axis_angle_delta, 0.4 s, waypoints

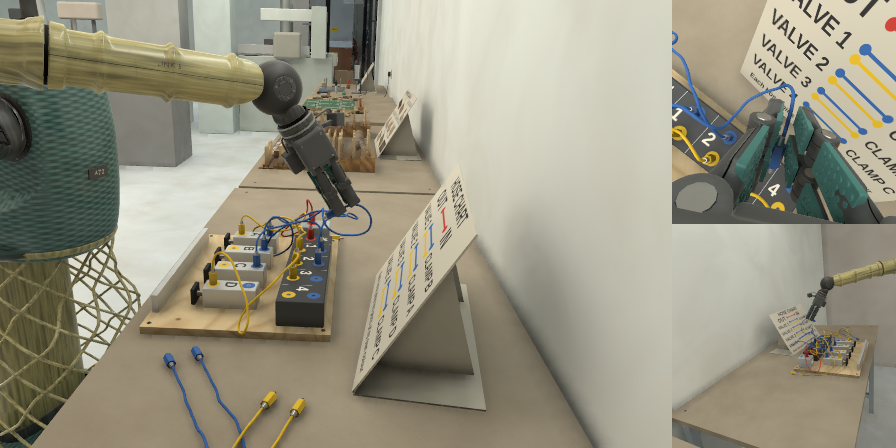R 875 -115 219, 39 35 -85, 67 -74 0, 13. Base. Camera 1201 -1001 501, -33 88 -33, 93 36 3

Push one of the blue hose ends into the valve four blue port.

position: 3.3 -2.3 -11.1; rotation: 0.28 -0.21 0.94 7.2; gripper: 0.7
base: 0.0 0.0 0.0
